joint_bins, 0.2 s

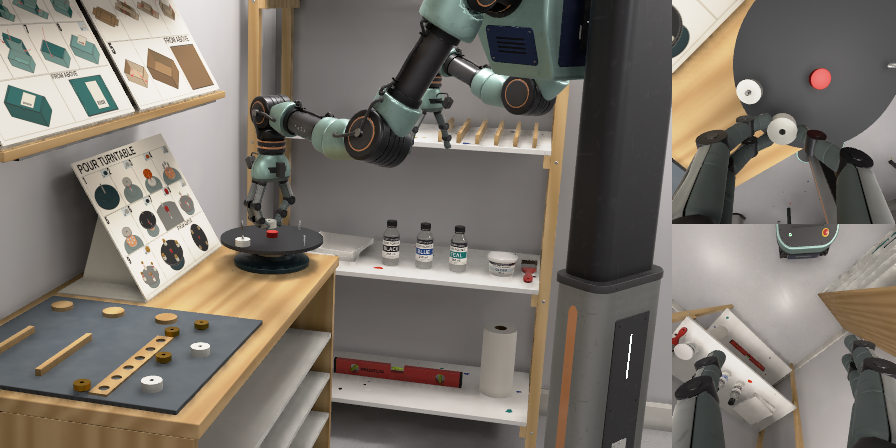R joints 37 -7 72 -6 -109 -88, 595 -181 227, 0 0 -100, 0 100 0, 126, tips 0 -75 146, 12 74 147, -12 74 147. L joints 16 17 82 17 -98 88, 502 357 118, 0 0 -100, 1 -100 0, 22, tips 0 20 145, 12 -21 146, -12 -18 146. Torso joints 936. Base. Camera -1065 1407 595, 76 -60 -25, -61 -79 3

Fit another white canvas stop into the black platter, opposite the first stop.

128 128 128 128 128 128 255 128 128 128 128 128 128 128 128 128 144 105 112 105 128 138 13 128 128 128 128 128 128 128 128 128 128 128 128 128
